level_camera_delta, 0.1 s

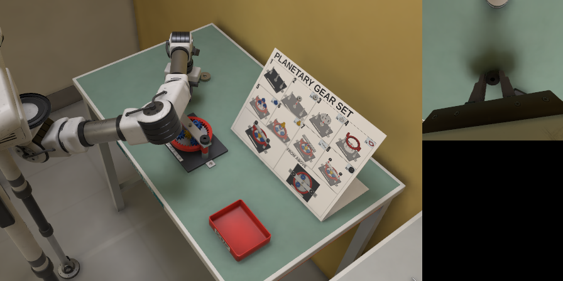R -88 1047 1105, 0 100 0, 97 0 -24, 29. Base. Camera 1932, 0 76 65, 100 0 0

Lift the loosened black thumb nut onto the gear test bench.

R500509500501502499513 B500500500
